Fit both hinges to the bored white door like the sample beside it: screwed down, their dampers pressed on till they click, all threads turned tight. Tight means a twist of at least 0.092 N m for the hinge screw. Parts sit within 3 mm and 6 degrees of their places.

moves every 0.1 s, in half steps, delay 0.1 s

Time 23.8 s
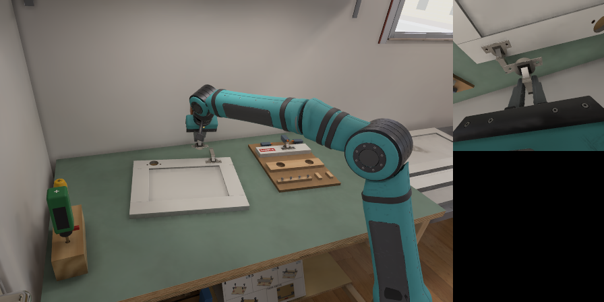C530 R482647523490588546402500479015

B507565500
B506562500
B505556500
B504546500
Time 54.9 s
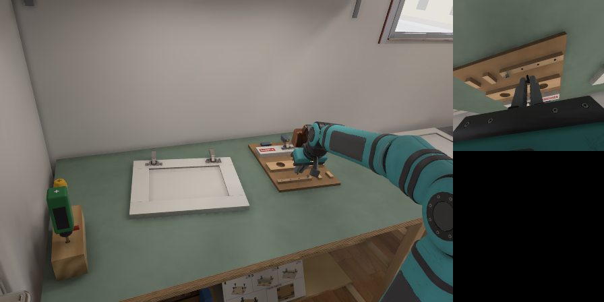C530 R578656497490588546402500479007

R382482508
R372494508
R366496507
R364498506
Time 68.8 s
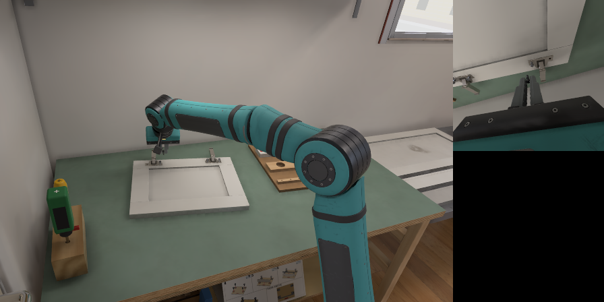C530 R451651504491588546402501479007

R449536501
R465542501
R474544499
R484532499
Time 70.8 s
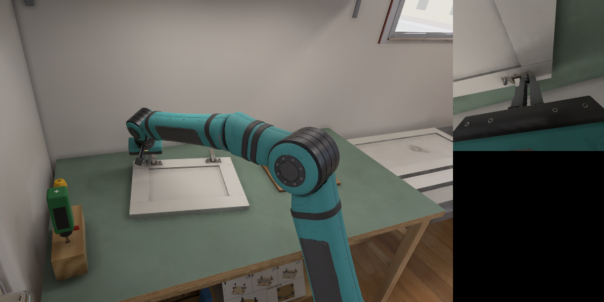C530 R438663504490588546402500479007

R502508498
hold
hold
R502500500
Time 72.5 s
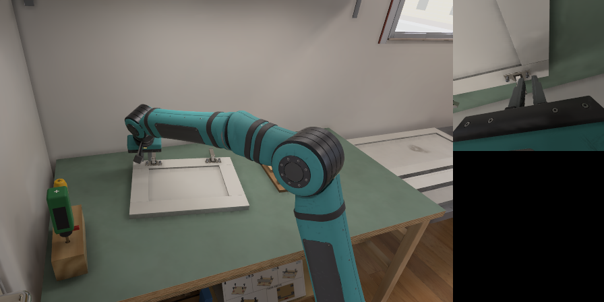C530 R438659501491588546402500479014

R491382437484494499540
R490378436484494498540
R491376436486494499540
R493378436486492499540
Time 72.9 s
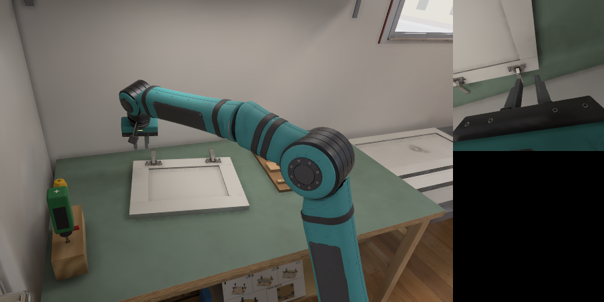C530 R436637490490592537403499476036

R492384434484492498523
R491394427484494498500
R488410418484494498500
R485434402486494498500
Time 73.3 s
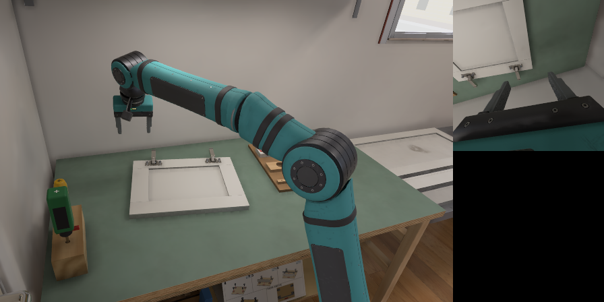C530 R435617478489595529404498472077

R484454387486494498500
R482476375484494497500
R481486368484494497500
R481494365484494497500
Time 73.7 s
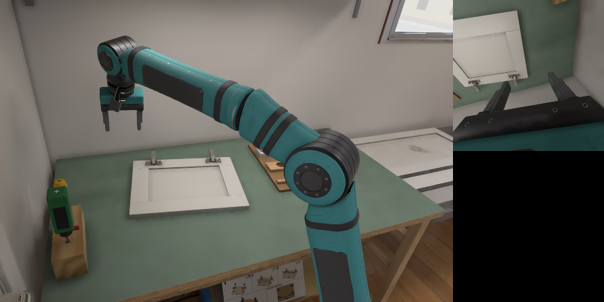C530 R431608460490597521405497469077

R479496362484492497500
R480496362484492497500
R480496361484494497500
R481496363484494496500
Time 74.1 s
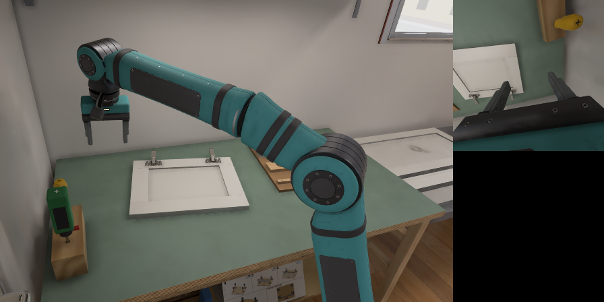C530 R427608438492599512406496465077

R480496362484494496500
R480496364484494496500
R480496365486494499500
R484496381489496500500
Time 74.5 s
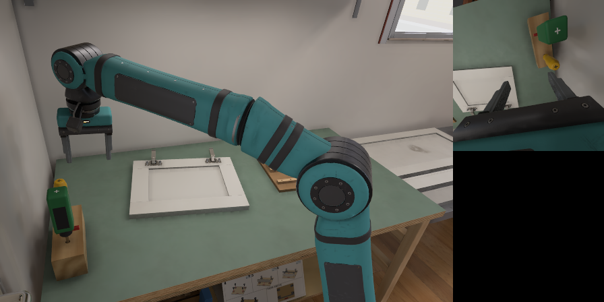C530 R424607414494600503407495462077

R486496403
R493496440
R497498471498500499500
R501498492498500499500
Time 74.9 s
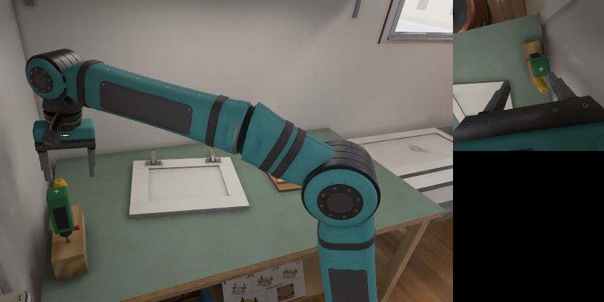C530 R421607397494600499408494461077

hold
R503496499
R501498498
R488506493502500496500
R473516486503502493500
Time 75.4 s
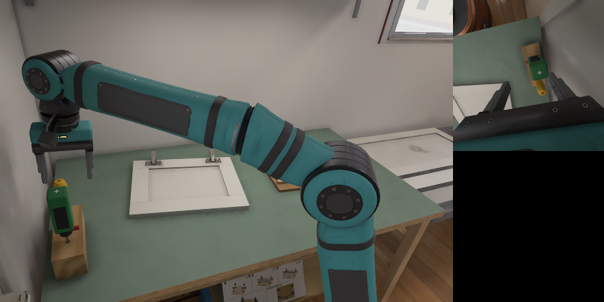C530 R420607396494600498408494461077

R464530483504502491500
R466540483503502493490
R478552491
R492564494501500498500
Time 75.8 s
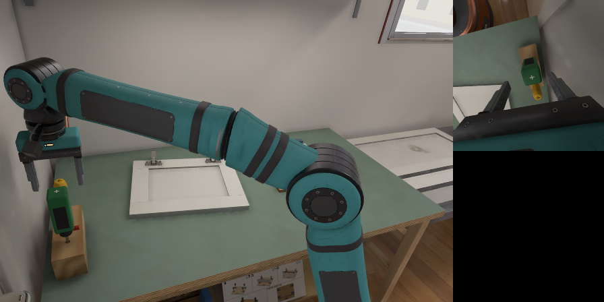C530 R415612393499600500408499462071

R499572497
R503572499
R503558499
R504542500
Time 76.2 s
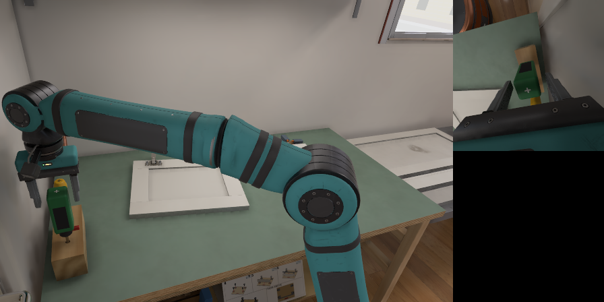C530 R413624393500600500408500462067

R503522499
hold
hold
hold
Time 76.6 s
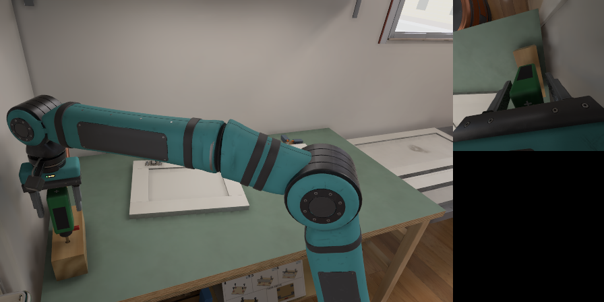C530 R414630393500600500408500462067

R503496499500500500460
R503496499500500500460
R503496499500500500460
R503496499500500500460
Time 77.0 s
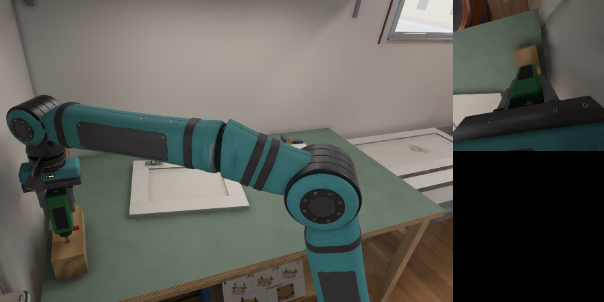C530 R414630393500600500408500462041

R503496499500500500490
R503496499500500500490
R503496499500500500490
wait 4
R504464500
R504430500
R504398500
R504388500
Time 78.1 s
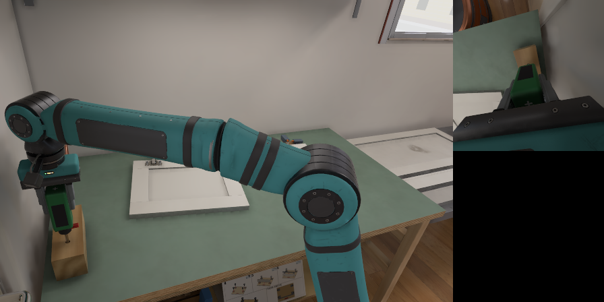C530 R414626393500600500408500462041

R505384509
R508386523
R515410558
R523442592
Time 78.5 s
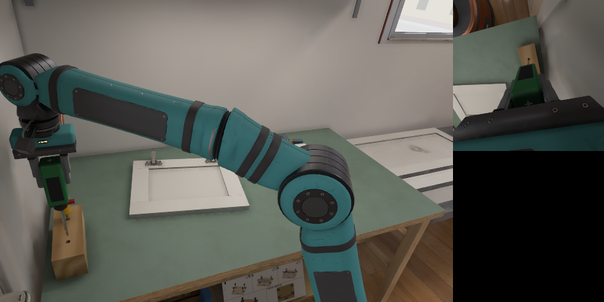C530 R414607394500600500408500462041

R528472620
R532488632
R535494636502500501500
R534496637
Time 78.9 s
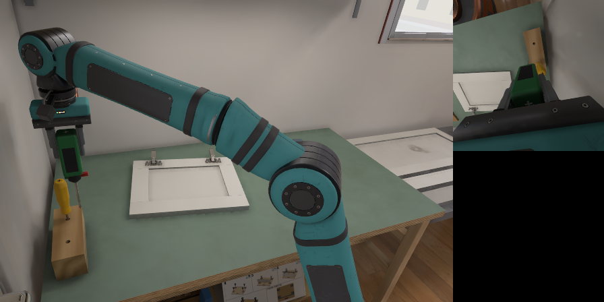C530 R417600409500600499408500462041

R534494637
R533496639
R533496639
R533496639
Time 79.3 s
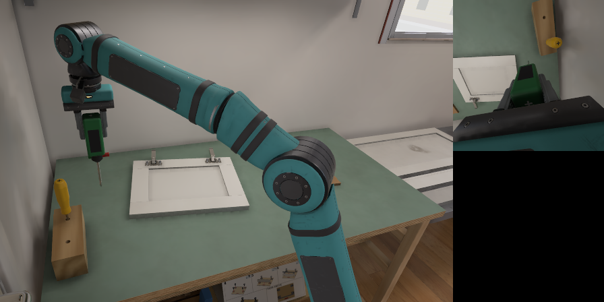C530 R423600436500600500408500462041

R533494639
R533496639
R533496639
R534496637
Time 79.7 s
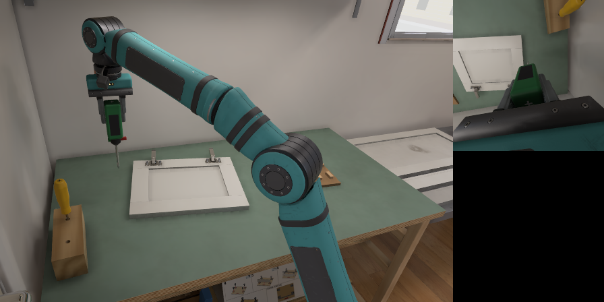C530 R428600460500600500408500462041

R535498636
R533504630
R530524621
R527548607
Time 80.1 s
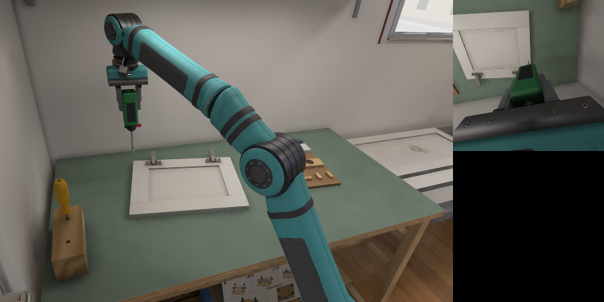C530 R433600483500600500408500462041

R522572587
R520586567
R513580547
R510564532
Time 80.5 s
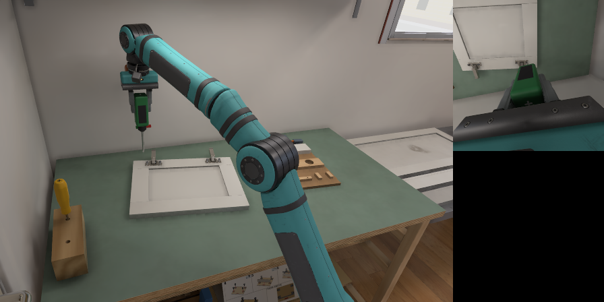C530 R437611499500600500408500462041

R506536518
hold
hold
hold
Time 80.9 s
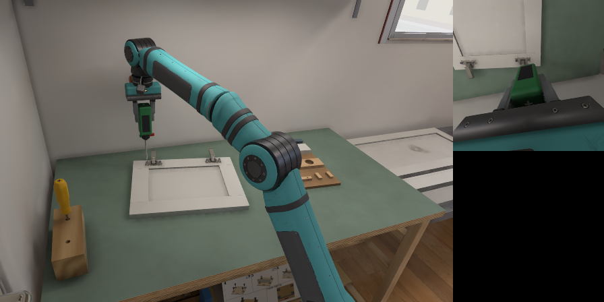C530 R438621504500600500408500462041

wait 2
R503498497
R504504495
R504508495
R504510495
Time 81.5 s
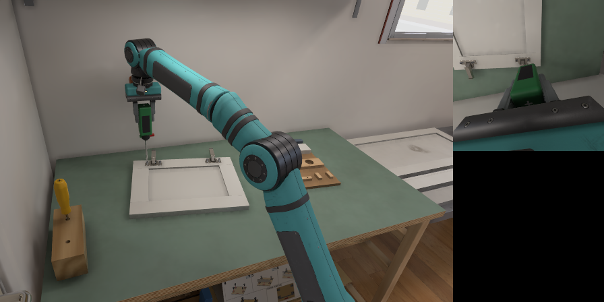C530 R438621504500600500408500462041

R503512497
R503512499
R503512499
R503512499
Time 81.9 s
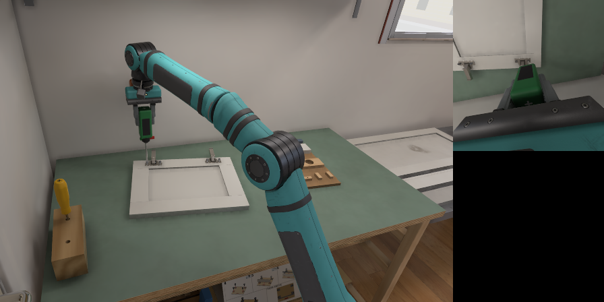C530 R438624503500600501408500462041

R503514499498502499500
hold
hold
R502512501
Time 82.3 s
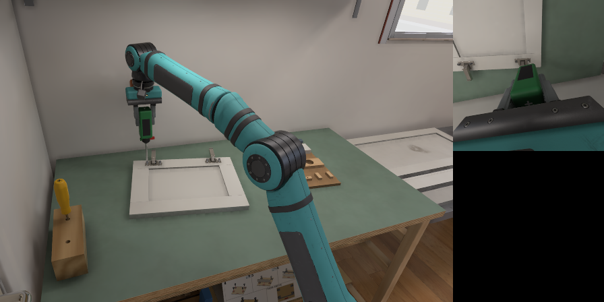C530 R438624503499600501407500462041

hold
hold
R503512499
hold
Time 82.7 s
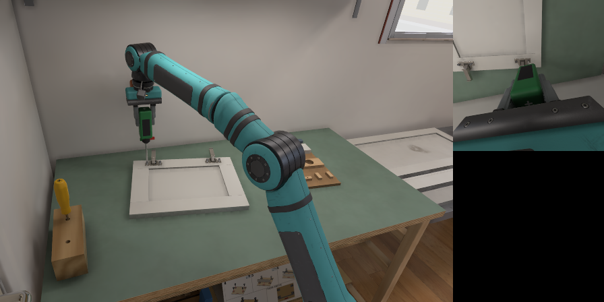C530 R438624503499600501407500462041

hold
hold
R503510499498502499500
R503510499
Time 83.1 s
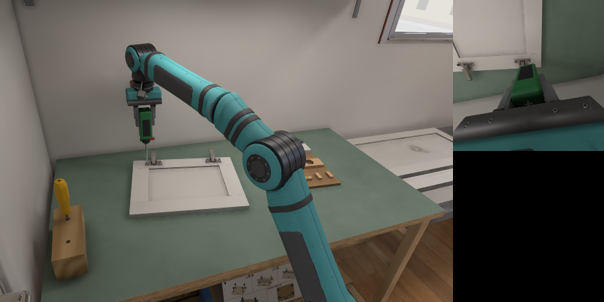C530 R438625503499600501407500462041

R503510499
hold
R503510499
R503510499
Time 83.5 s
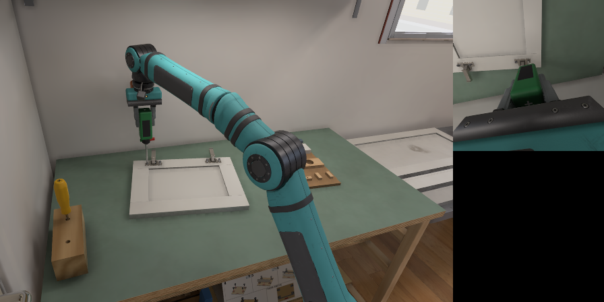C530 R438625503499600501407500463041

R503512499
hold
hold
hold
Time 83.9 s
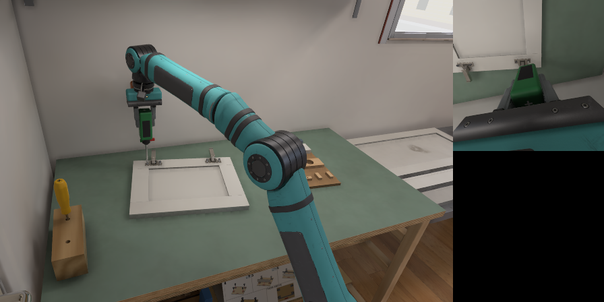C530 R438625503499600501407500463041

hold
R503510499498502499500
hold
R503510499
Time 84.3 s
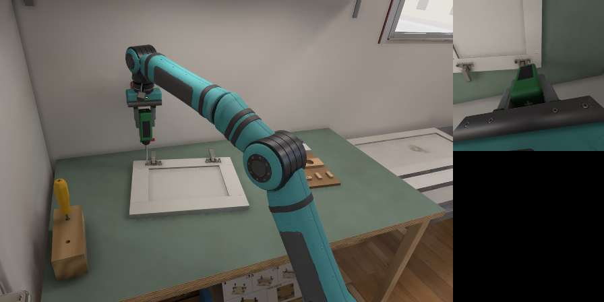C530 R438626503499600501407500463041

hold
R503496499500500500500
hold
hold
